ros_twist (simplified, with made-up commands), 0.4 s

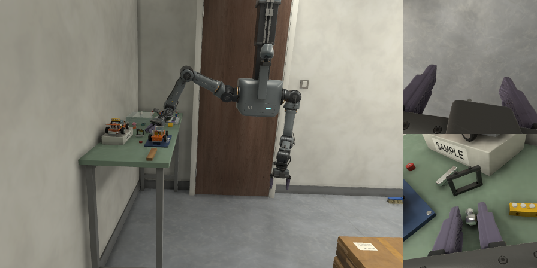R 277 -785 869, 73 -53 -44, -59 -81 0, 25. L 450 108 583, 0 0 -100, 0 -100 0, 94. Base. Camera 2078 -379 1325, -97 -2 -25, -3 100 5

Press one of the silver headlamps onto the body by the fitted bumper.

right_twist: {linear: {x: 0.000, y: 0.000, z: 0.000}, angular: {x: 0.00, y: 0.00, z: 0.00}}
right_gripper: {position: 0.000}
left_twist: {linear: {x: 0.000, y: 0.000, z: 0.000}, angular: {x: 0.00, y: 0.00, z: 0.00}}
left_gripper: {position: 0.094}
cmd_vel: {linear: {x: 0.000, y: 0.000}, angular: {z: 0.000}}
